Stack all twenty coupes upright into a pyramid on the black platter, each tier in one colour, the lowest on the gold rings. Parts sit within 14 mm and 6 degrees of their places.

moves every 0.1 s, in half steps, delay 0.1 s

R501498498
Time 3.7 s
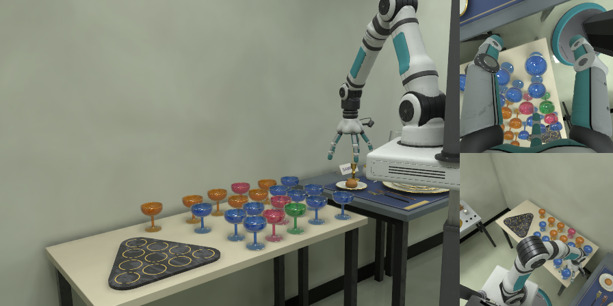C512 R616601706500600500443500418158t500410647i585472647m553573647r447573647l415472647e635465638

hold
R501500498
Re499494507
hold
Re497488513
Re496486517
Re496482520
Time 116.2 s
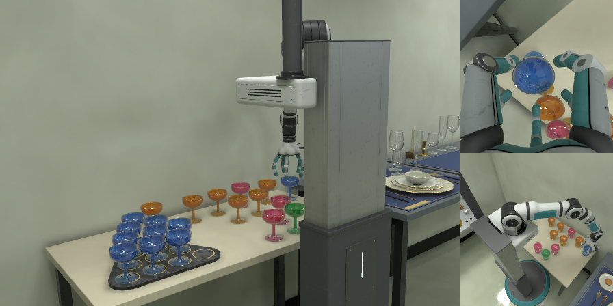C512 R563636772500600499419499441100t500442646i555482646m534547646r466547646l445482646e562496706

R503500500
R498498499
hold
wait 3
R498496496
hold
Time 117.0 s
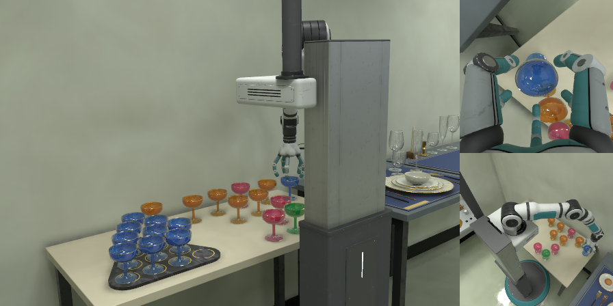C512 R563636773500600500419500441100t500442646i555482646m534547646r466547646l445482646e562496706

R498498496
hold
hold
R500518497t500502500i498501500m499498500r501498500l502500500
R500536497t500505500i492502500m496493500r505494500l508502500
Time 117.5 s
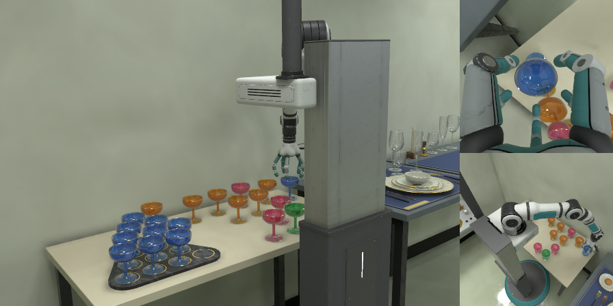C512 R563637772500600500419500441100t500442646i555482646m534547646r466547646l445482646e562498705

R498540496t500503500i497501500m498497500r502497500l503501500
R498530499t500504500i495502500m497496500r503496500l505502500
R500516497t500500501i501500500m500501500r499501500l499500500
R501504498
Rt500499500r499501500
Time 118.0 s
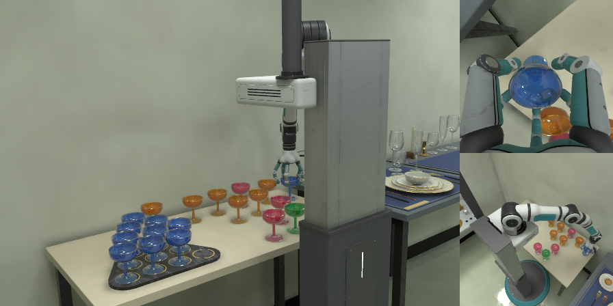C512 R563645772500600499419500441091t500446647i550484646m531543646r469543646l450484646e562506704

Rt500502499i498500500m499498500r501498500l502500500
Rt500505499i496501500m497496500r503496500l504501500
Rt500505500
Rt500504500i496501500m497496500r503496500l504502500
Rt500499500i496501500m497496500r503496500l504502500
Rt500503500
Rt500509499i489504498m493490498r507490498l511503498
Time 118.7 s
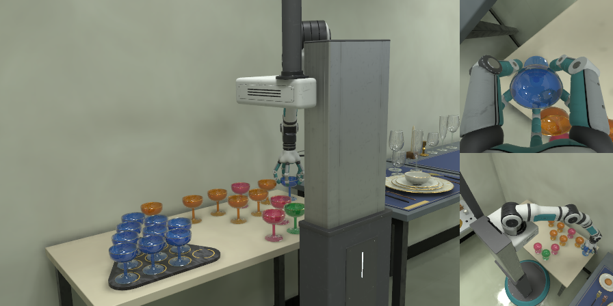C512 R563645772500600500419500441083t500449646i546485646m529540647r471540647l453485646e562506704

Rt500516497i481507495m488484495r512484495l519506495
R500496497t500516496i479507494m486482494r513482494l521506494
R498484499
R500470497i481506495
R501450493
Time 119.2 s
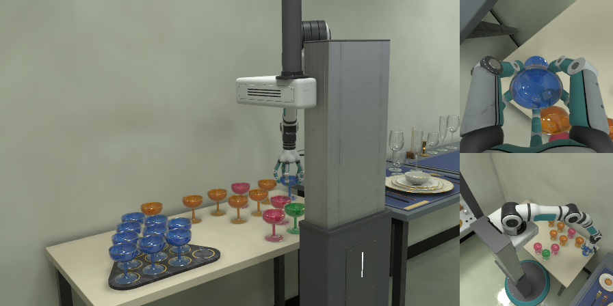C512 R563642772500600500419500441080t500452646i544486646m528539646r472539646l455486646e562503705

R499434483
R495418466
R490412444
R482416426
R473426415
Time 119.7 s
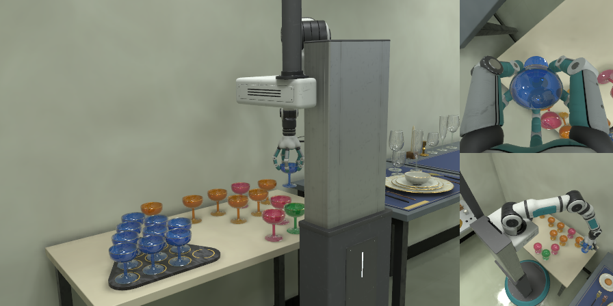C512 R561622762500600500419500441080t500452646i544486646m528539646r472539646l455485646e561475704

R461442408
R449458403
R442472399497498500500
R438480401
R435488404500498500500
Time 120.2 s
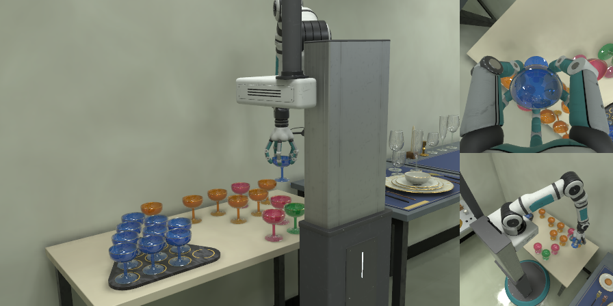C512 R550612739500600500420500440080t500452646i544486646m528539646r472539646l455486646e554458699

R434492405500498500500
R431494406
R431494406499498502500
R432496404499496502500
R435498404
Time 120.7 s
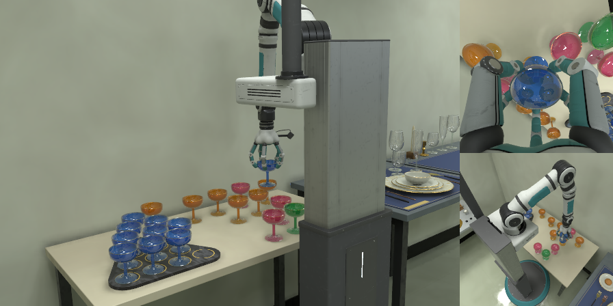C512 R530611712500600500421500439080t500452646i544486646m528539646r472539646l455486646e536449692

R435498404
R435500404500498500500
R438500404500496500500
R438500404
R438500404
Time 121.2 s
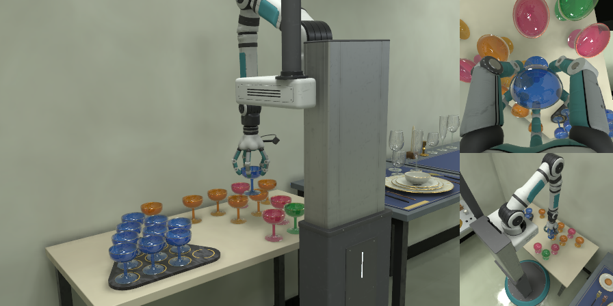C512 R514612688500600500422500437080t500452646i544486646m528539646r472539646l455486646e520447684

R438500404499498502500
R441502404499496502500
R441504404
R441508404499498502500
R441510404499496502500
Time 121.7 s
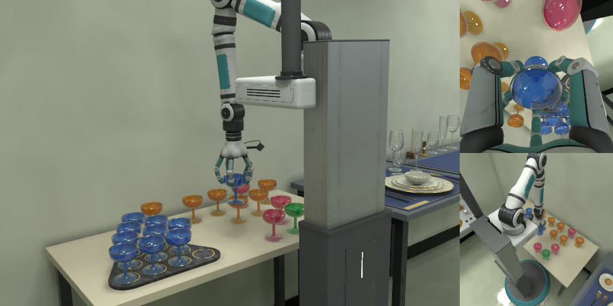C512 R498613663500600500423501436080t500452646i544486646m528539646r472539646l455486646e499448665

R441512404
R441516404
R442524405499498502500i481505495r514483494l520505495
R444532409
R446542413
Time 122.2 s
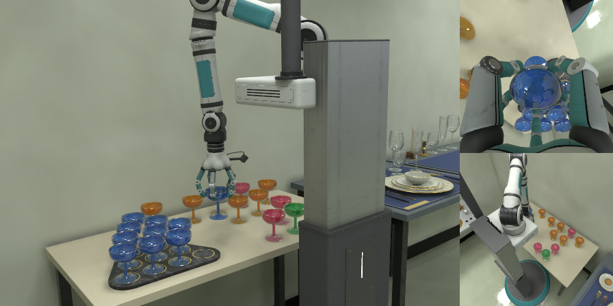C512 R482618637500600500425500434080t500452646i544485646m528539646r472539646l455485646e483453639

R450550420499498502500
R461552435
R471548451
R484536470
R492524485
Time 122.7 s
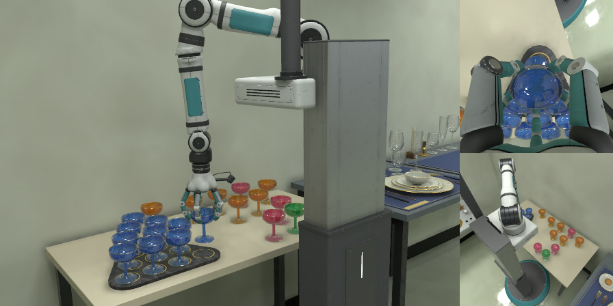C512 R471631619500600500426500433080t500452646i544485646m528538646r472539646l455486646e475465620

R497510495
hold
hold
hold
hold
R503498500m486484494l521504495
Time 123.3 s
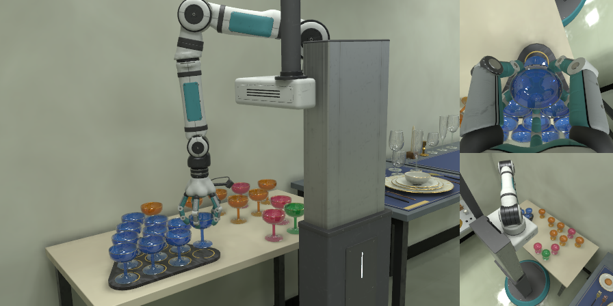C512 R470634618500600500426500433080t500452646i544485646m528538646r472539646l455485646e474469618

R504498501
R506498502
hold
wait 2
R504514498
R505532497501498498500
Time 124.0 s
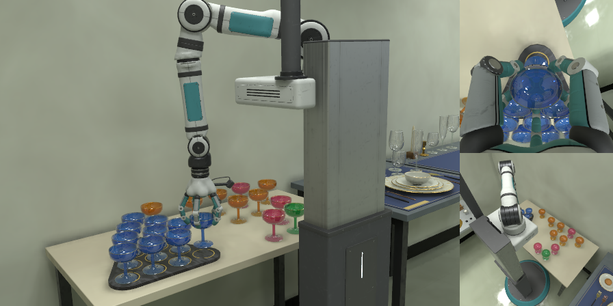C512 R470634618500600500426500433080t500452646i544485646m528539646r472539646l455485646e474469618

R505534497
R504524498500500500500
R504514498
R501508498t500511497i486504496m489487496r510487496l516503496
Rt500504499i495501499m496496499r504496499l505501499
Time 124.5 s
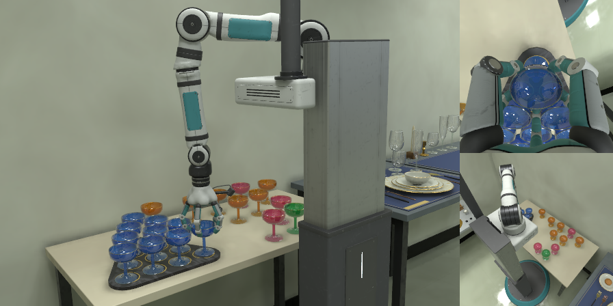C512 R471641617501600500426500433080t500452646i544485646m528539646r472539646l455485646e472476618

R503500500t500499500i501500500m500501500r500501500l499500500
Rr500501500
Rm500501500r500501500
Rt500499500i501500500m500501500r500501500l499500500
Rt500497500i502499500m502502500r499502500l498499500
Rt500496500i503499500m502503500r498503500l497499500
Rt500498500m502502500
Ri503499500
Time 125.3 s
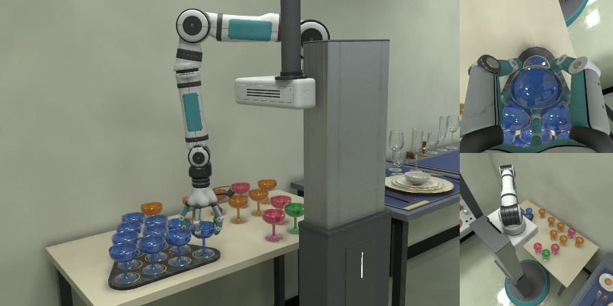C512 R471642617500600500426500433090t500447646i549484646m531542646r469543646l450484646e472477617

R503496500
R503486500
R502472501
R499454504
R494440510t500498500i502499500m501502500r499501500l498499500
R478432531t500495500i505498500m503505500r497504500l494498500
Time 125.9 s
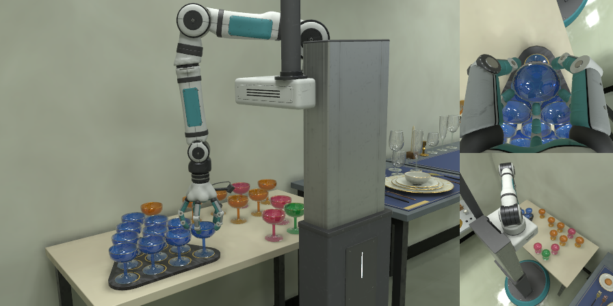C512 R470635618500600500426500433090t500447646i550484646m531543646r469543646l450484646e474468618

R461434554
R446450572
R436468582
R432484587
R431494589
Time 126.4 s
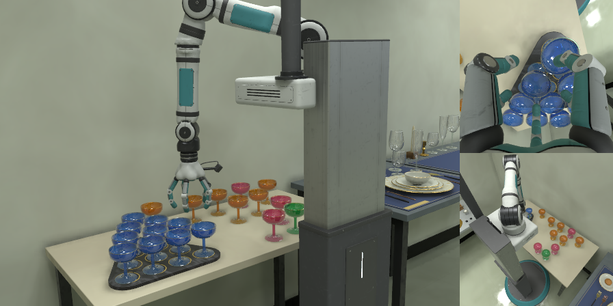C512 R459622632500600500426500433100t500442646i555482646m534547646r466547646l445482646e478459630

R433502590
R434506588
R434510588
R434512588
R432516587
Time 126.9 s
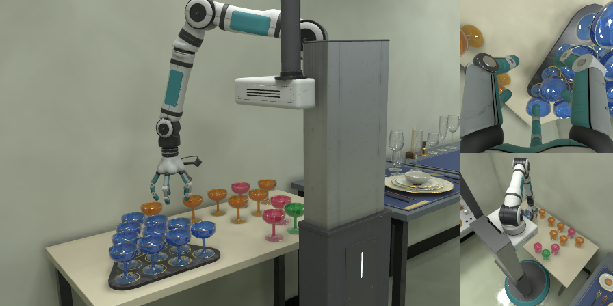C512 R440623656501600500426500433100t500442646i555482646m534547646r466547646l445482646e478467644

R434518586
R438524584
R439530579
R449532567
R461530551
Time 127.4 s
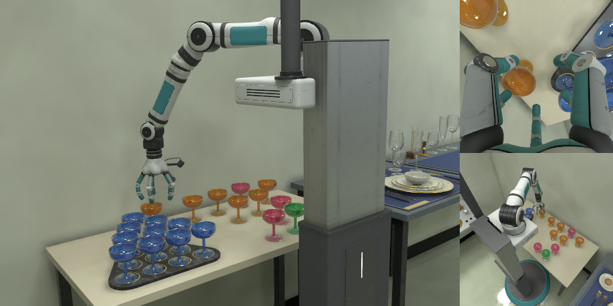C512 R421631680501600499426500433100t500442646i555482646m534547646r466547646l445482646e479491654

R475522534
R486516519
hold
R502500501
hold
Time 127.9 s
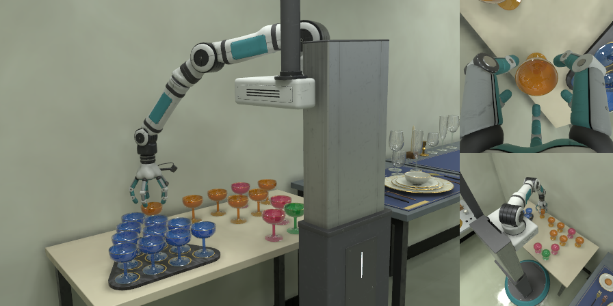C512 R415636687501600500426500433100t500442646i555482646m534547646r466547646l444482646e480501656

hold
R501520498t500501500i499501500m499499500r501499500l501500500
R503542497t500504500i495502500m497495500r503496500l506502500
R504548495t500501500i499501500m499499500r501499500l502501500
R501534498t500502500i497501500m499498500r502498500l502501500
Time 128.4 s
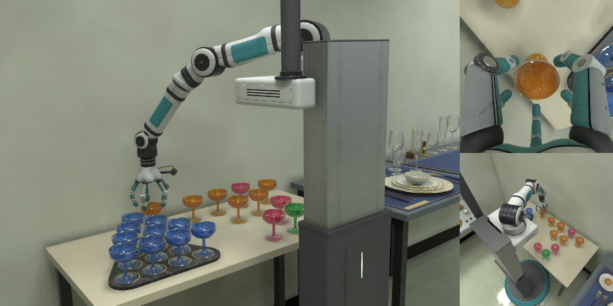C512 R415642687501600500426500433096t500444646i553483646m532545646r467545646l447483646e482509655

R503518500t500508499i490503499m494491499r506491499l510503499
R504504498t500501500i499500500m500499500r501499500l501500500
Rr499501500
Rt500501501i501500501m500499501r500500501l500500501
Rt500505500i500500501m497496500r503496500l504502500
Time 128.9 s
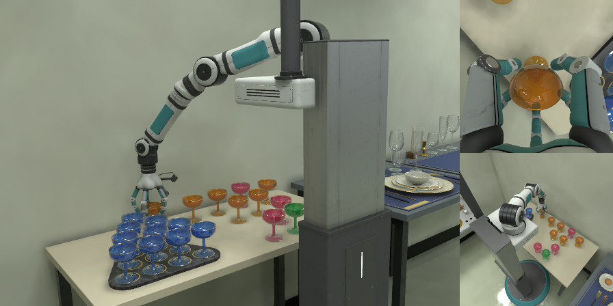C512 R415645687500600500426500433089t500447646i549484646m531542646r469542646l451484646e482512654

Rt500505500i500500501m497496500r503496500l505502500
Rt500505500i501500500m497497500r503496500l505501500
Ri494502499m497496499r503496499l504501499
Rt500509498i485505497m492489497r508489497l512504497
Rt500515496i478507494m487483494r513482494l520507494
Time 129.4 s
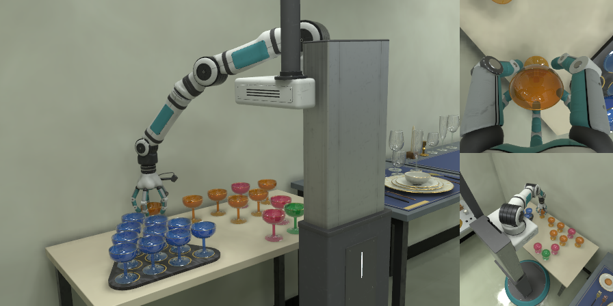C512 R415645687500600500426500433081t500451647i549484647m528539647r472539647l454485646e482512654

Rt500516496m487482494r513482494l520507495
R503494500t500515496i481506495l520507495
R503484500m488483494r512482494
R503470500t500514496i482505495m488484494r511483494l518506494
R503450497i483505496l518506495
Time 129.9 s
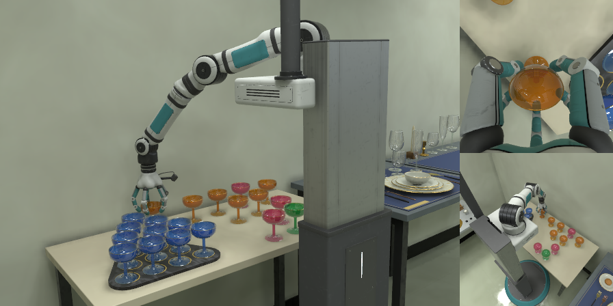C512 R415644687500600500426500433078t500452646i546485646m527537646r473538646l456486646e482511655

R504432490
R505414476
R510406458
R513406442i482506495m487484494r511482494l519507494
R515414431
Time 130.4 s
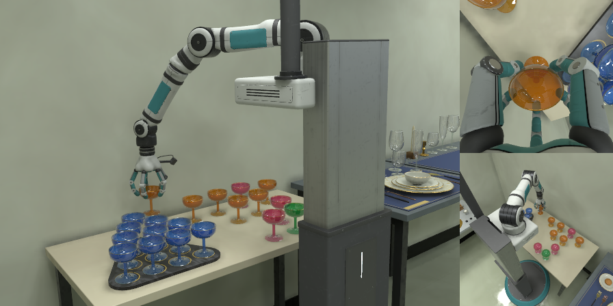C512 R416624680500600500426500433078t500452646i546485646m527537646r473538646l456486646e479488653

R514424420
R514434411
R510444403
R508454399
R504464395
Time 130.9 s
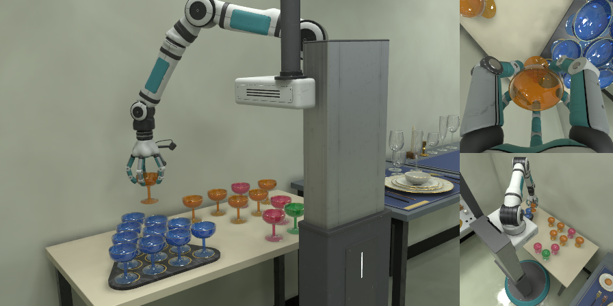C512 R419607657500600500426500433078t500452646i546486646m527537646r472538646l456486646e479464642

R502472393i481505495l518508494
R501476392
R501480392
R499482391
R499486391
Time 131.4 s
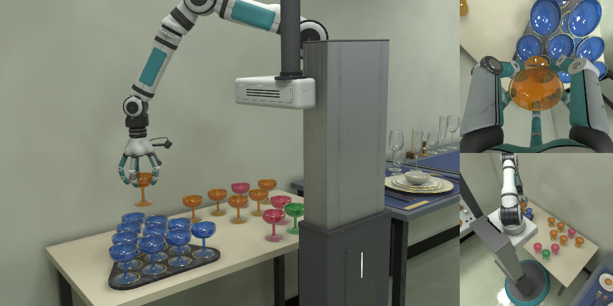C512 R419600626500600500426501433078t500452646i545485646m527537646r472538646l456486646e479455622

R501490389
R501494389
R500506394
R500522402
R501532419
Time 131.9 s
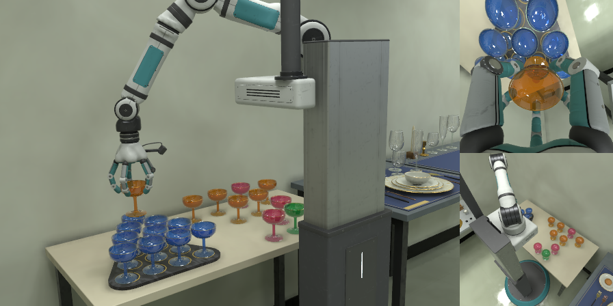C512 R419601600501600501426501433078t500452646i545485646m527537646r472538646l456486646e479455609

R503534439
R503526463
R503516481
R502506494
hold
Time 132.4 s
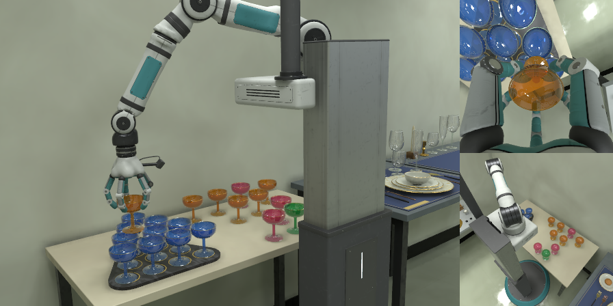C512 R419609588500600500426500433078t500452646i545485646m527537646r472538646l456486646e477463600

R503498500
Rt500515496i481504495l518509494
R503500500
R503516500
R503534500499500502500
R503536500
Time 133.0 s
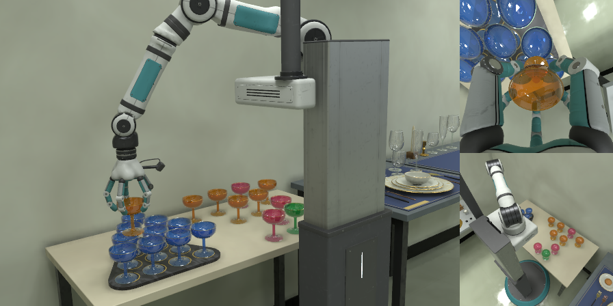C512 R419613588500600500426500433078t500452646i545485646m527537646r473538646l456486646e476466600

R503528500
R503516500
R503510500t500511497i486504497m490487496r508486496l514507496
Rt500504499i495501499m497496499r503495499l505502499
Rt500499500i501500500m500501500r500501500l499500500
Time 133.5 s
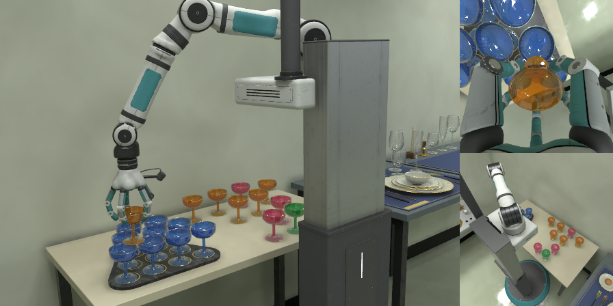C512 R419618588500600500426500433079t500452646i546485646m528538646r472539646l455486646e475470600

hold
Rt500499500m500501500r499500500
Ri500499500r499500500l499500500
Rt500497500i503499500m502502500r498502500l497499500
Rt500497500i504498500m502503500r498503500l496499500
Ri503499500m502502500l497499500
Rm502502500
R503496500
R503486500
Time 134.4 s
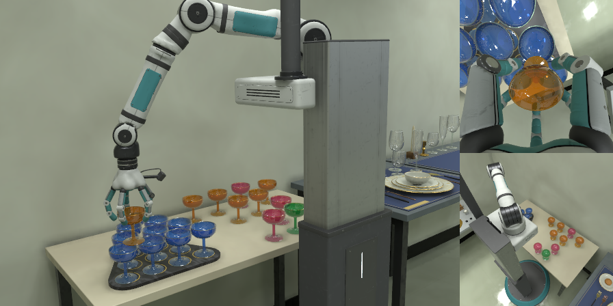C512 R419618588500600499426500433088t500447646i550484646m530541646r469542646l450484646e475470600

R503474500i500500501l499499501
R503458503
R506446508t500498500i501499500m501502500r499502500l498499500
R510438528t500494500i505498500m503505500r497504500l495498500
R518440550r497504500
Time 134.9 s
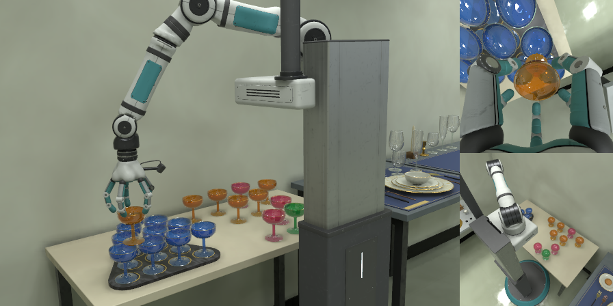C512 R419610588500600499426499433090t500447646i551483647m531542646r469543646l449483647e477463600

R524450573
R529464592
R534486601
R534506604
R534518601
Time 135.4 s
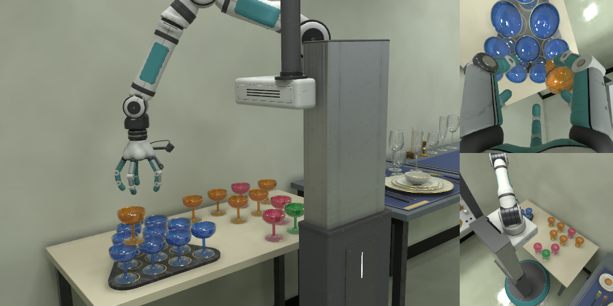C512 R426599611500600499426499433100t500442646i555482646m534547646r466547646l445482647e481450616

R533524600
R535526600
R534528601
R535528600
R534530598
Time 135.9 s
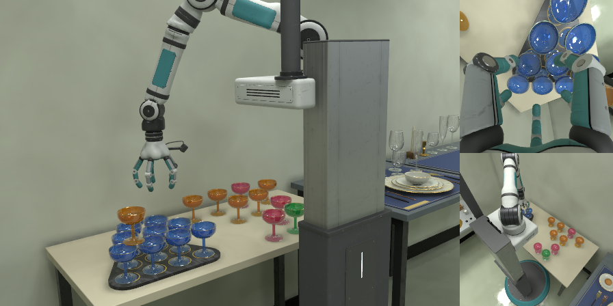C512 R434607638500600499426499433100t500442646i555482646m534547646r466547646l445482647e480454633

R534532598
R531532598
R532532597
R532532597
R534532598
